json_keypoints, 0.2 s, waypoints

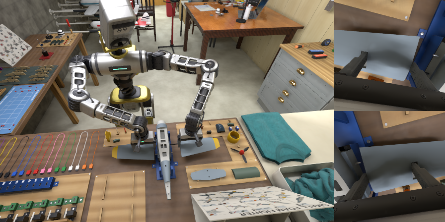R 442 96 73, -1 0 -100, -2 -100 0, 97. L 447 339 75, -1 0 -100, -2 -100 0, 97. Base. Camera 913 159 851, -68 8 -72, 12 99 0
{"right": {"points": [443.1, 95.1, 193.1, 443.3, 153.9, 73.3, 441.4, 37.2, 73.0]}, "left": {"points": [448.1, 338.8, 195.2, 445.9, 280.3, 75.3, 448.4, 397.0, 75.1]}, "base": [0.0, 0.0, 0.000]}

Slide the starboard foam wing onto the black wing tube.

{"right": {"points": [443.2, 95.2, 193.7, 443.4, 153.8, 73.9, 441.5, 37.3, 73.5]}, "left": {"points": [448.1, 338.8, 195.3, 446.0, 280.5, 75.3, 448.4, 396.9, 75.2]}}
